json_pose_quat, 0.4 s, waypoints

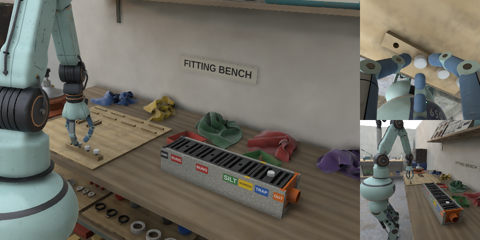R 274 148 56, 0 0 -100, 0 -100 0, 30, tips 0 -23 147, 20 12 146, -20 12 147. Base. Camera -472 -834 616, 76 54 -37, 59 -81 2
{"arm": {"position": [0.274, 0.148, 0.056], "rotation": [0.000, 1.000, -0.002, -0.001], "gripper": 0.030, "thumb": [0.000, -0.023, 0.147], "index": [0.020, 0.012, 0.146], "middle": [-0.020, 0.012, 0.147]}, "base": [0.000, 0.000, 0.000]}

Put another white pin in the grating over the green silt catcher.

{"arm": {"position": [0.274, 0.148, 0.044], "rotation": [-0.003, 1.000, -0.003, 0.001], "index": [0.020, 0.011, 0.147]}}
